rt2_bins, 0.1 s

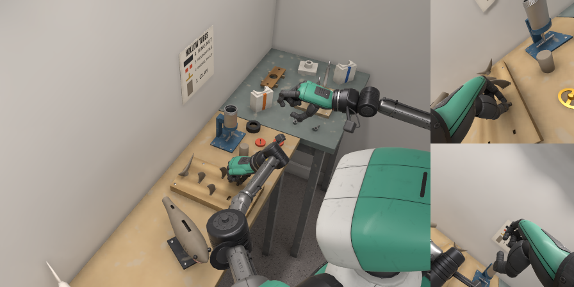R 505 -221 343, 56 33 -76, 61 46 65, 15, tips 17 25 106, 17 68 108, 6 43 74, -10 41 66, -21 39 59. L 574 -120 48, 7 3 -100, -87 -48 -8, 0, tips 15 -40 125, 16 -55 125, 6 -44 69, -10 -40 61, -21 -39 55. Base. Camera -103 437 1056, 60 -41 -69, -57 -82 -1

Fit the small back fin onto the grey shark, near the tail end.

0 128 128 128 128 128 128 214 128 128 128 128 128 128 128 128 128 128 128 128 128 128 128 128 130 134 128 128 123 255 128 128 128 128 128 128 128 128 128 128 128 128 128 128 128 128 128 128
